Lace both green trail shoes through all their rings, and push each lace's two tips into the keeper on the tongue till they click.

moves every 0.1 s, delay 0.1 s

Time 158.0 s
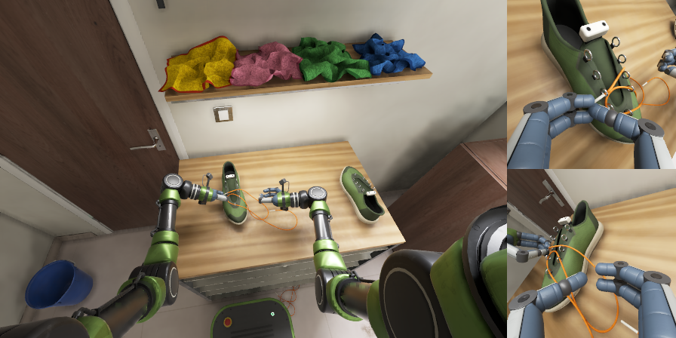C553 R509701367429550549570541559010t500486630i512513631m488513631e554654267 L465704365549580535583470452000t500505628i512495630m488496630e437649270

L476494488
L483495492
L491497495
hold
hold
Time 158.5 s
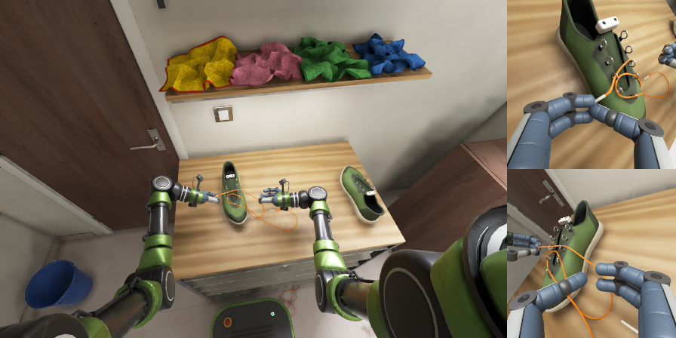C553 R509701367429550549570541559010t500486630i512513631m488513631e554654267 L457702362549579535583470452000t500505628i512495630m488496630e435650268

Lt500498499i500502498m500502499
Lt500497499i500503498m500503499
L496500495500499502500t500497498
L489500489499499504500t500497498i500504498
L478501479498497508500t500496498m500504498
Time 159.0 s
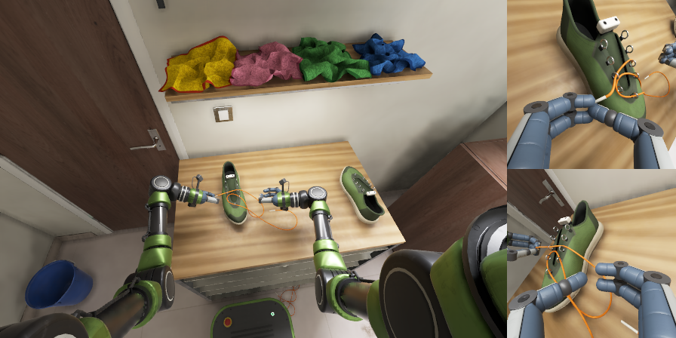C553 R509701367429550549570541559010t500486630i512513631m488513631e554654267 L457702362549580535583470453000t500504628i512496630m488496630e435650267

L466502469496496511500t500498499i500502499m500502499
L455503459495494515500t500499500
L447503452495493519500
L442504447495492521500
L440504445496491523500
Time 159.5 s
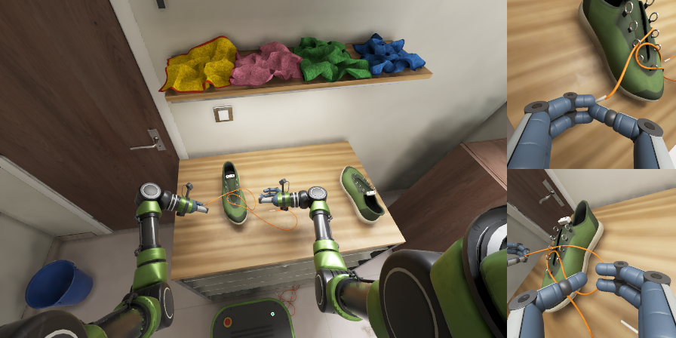C553 R509701367429550549570541559010t500486630i512513631m488513631e554654267 L442703350533588534589482459000t500504628i512496631m488496630e436653256

L438505445497491524500
L438505445498491524500
L438505444498491523500
L438505444497491522500
L440505446496492521500
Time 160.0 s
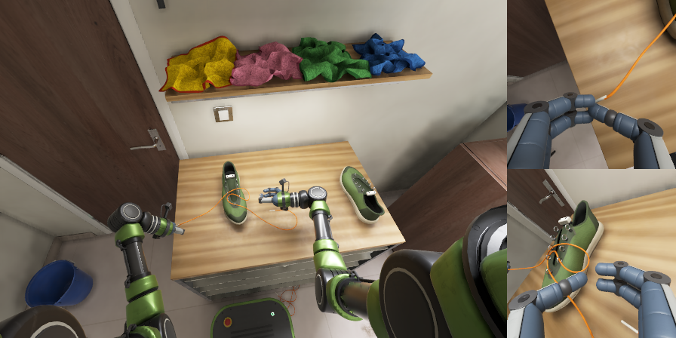C553 R509701367429550549570541559010t500486630i512513631m488513631e554654268 L417706328500594533595510471000t500504628i512496631m488496630e441656239

L444505449496492520500
L452504456496493517500
L462504465497495514500
L475503479497500510500
L489503493497508507500
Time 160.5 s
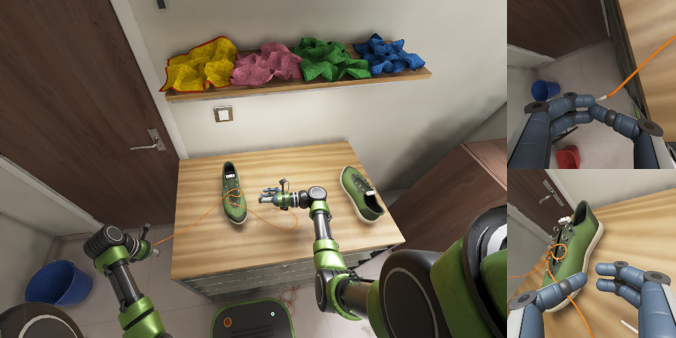C553 R509701367429550549570541559010t500486630i512513631m488513631e554654268 L395708309473592527592533479000t500504628i512496631m488496630e447656230

L502503508496519507500t500498499
L512504519495530509500
L519505526494540512500
L523506531493546514500
L525507533492550515500
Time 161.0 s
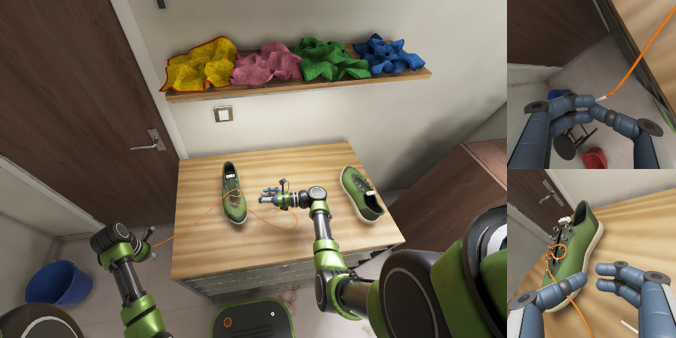C553 R509701367429550549570541559010t500486630i512513631m488513631e554654268 L394709312470590530578542453000t500504628i512496631m488496630e445656231

L525507535490552515500
L526507535488552515500
L525506537486552514500
L525506536483552513500
L525506536480552511500
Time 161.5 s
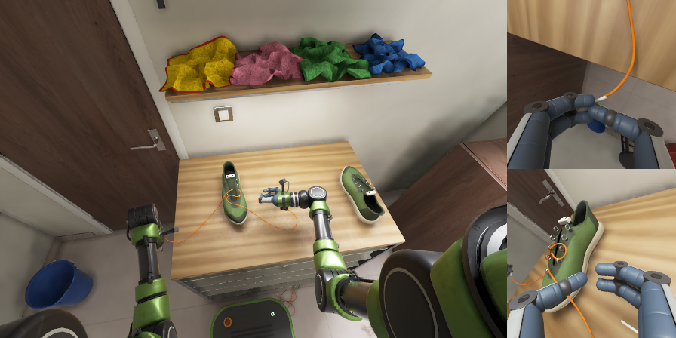C553 R509701367429550549570541559010t500486630i512513631m488513631e554654268 L404712326476590537518542411000t500504628i512496631m488496630e441656239

L525506536477551509500
L524505536474550506500
L525505535473550504500
L526505535474550502500
L530506534478550499500
